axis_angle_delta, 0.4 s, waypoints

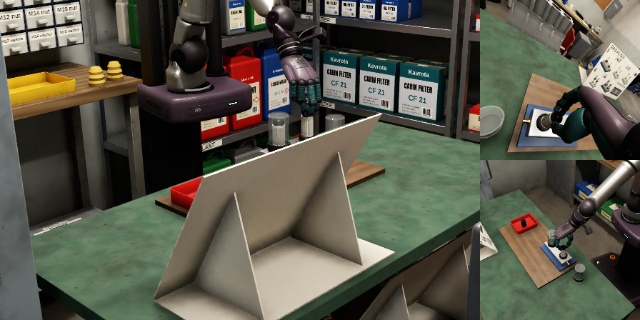R 540 75 136, -1 0 -100, 99 -15 -1, 18, tips 16 29 123, 24 62 125, 6 62 125, -10 42 56, -22 42 51. Base. Camera 1927 -962 629, -81 49 -34, 53 85 -3

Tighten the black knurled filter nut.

position: 0.1 0.0 0.0; rotation: -0.01 0.00 -1.00 45.5; gripper: 0.3; thumb: 0.2 1.4 -0.4; index: -0.1 -0.8 -0.2; middle: 0.0 -0.8 -0.3; ring: 0.0 0.0 0.0; little: 0.0 0.0 0.0
base: 0.0 0.0 0.0
